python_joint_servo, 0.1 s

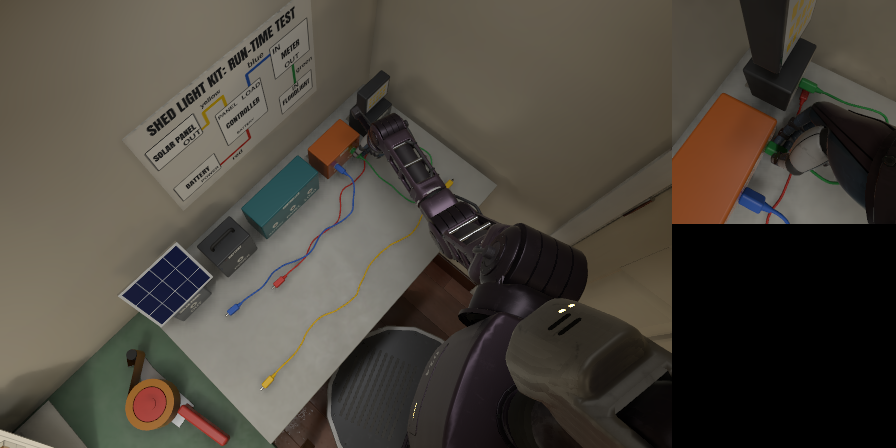R joints 9 22 34 67 11 -68 81, 405 -488 46, 49 33 -81, -26 -83 -50, 8, tips 11 28 104, 18 49 105, 3 49 105, -8 36 47, -18 35 43. Torso joints 880. Base. Camera 227 45 1075, 14 -30 -94, -91 -41 0
arm.servo_j([0.149, 0.383, 0.591, 1.172, 0.186, -1.183, 1.421])
arm.gripper.move(0.008)
arm.move_thumb(0.011, 0.028, 0.104)
arm.move_index(0.018, 0.049, 0.105)
arm.move_middle(0.003, 0.049, 0.105)
arm.move_ring(-0.008, 0.036, 0.047)
arm.move_little(-0.018, 0.035, 0.043)
torso.move(0.880)
base.move(0.000, 0.000, 0.000)

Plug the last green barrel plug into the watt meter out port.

arm.servo_j([0.143, 0.381, 0.593, 1.182, 0.189, -1.188, 1.421])
arm.gripper.move(0.000)
arm.move_thumb(0.011, 0.031, 0.103)
arm.move_index(0.018, 0.048, 0.105)
arm.move_middle(0.004, 0.047, 0.105)
